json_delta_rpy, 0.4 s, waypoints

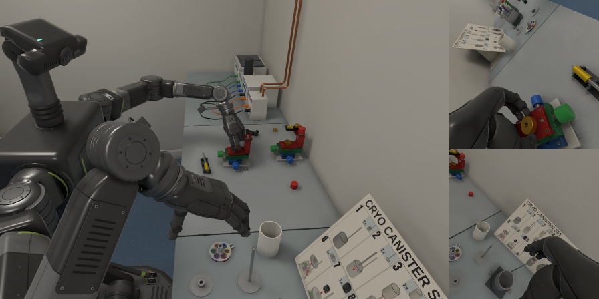R 382 -306 358, 0 0 -100, 98 20 0, 96, tips 15 -12 123, 21 106 124, 4 106 125, -13 107 122, -28 104 102. L 509 350 86, 23 5 -97, -18 98 1, 30, tips 16 -25 124, 24 -70 125, 6 -70 125, -10 -41 60, -21 -40 55. Base. Camera 382 -626 746, 7 82 -57, 100 -8 2

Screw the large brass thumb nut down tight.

{"right": {"position": {"x": -0.5, "y": -0.1, "z": 0.1}}, "left": {"position": {"x": -0.8, "y": -1.5, "z": -1.2}, "rotation": {"roll": -0.5, "pitch": -0.6, "yaw": 29.3}, "grip": 0.08, "thumb": {"thumb_x": 1.7, "thumb_y": -25.9, "thumb_z": -8.1}, "index": {"index_x": -1.5, "index_y": 12.4, "index_z": -3.0}, "middle": {"middle_x": -0.5, "middle_y": 13.0, "middle_z": -4.4}, "ring": {"ring_x": 0.0, "ring_y": 0.3, "ring_z": 3.1}, "little": {"little_x": 0.7, "little_y": 0.3, "little_z": 2.4}}, "base": {"forward": 0.1, "left": 0.0, "turn_left": 0.0}}
